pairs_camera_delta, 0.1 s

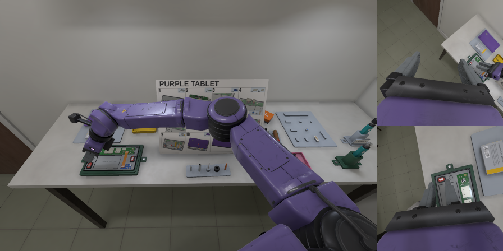R -351 105 616, -57 61 55, 2 -66 75, 26. L -548 95 256, -41 18 89, 77 -46 45, 94. Base. Head -26 46. Camera 602, 0 -70 -72

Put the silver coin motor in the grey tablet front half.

R: position x=+61 y=-18 z=-17 rotation rx=+0.0 ry=+2.1 rz=+2.1 | L: position x=+1 y=+0 z=+0 rotation rx=+0.0 ry=-0.1 rz=+0.0 | base forward=+0 left=+0 turn_left=+0.0
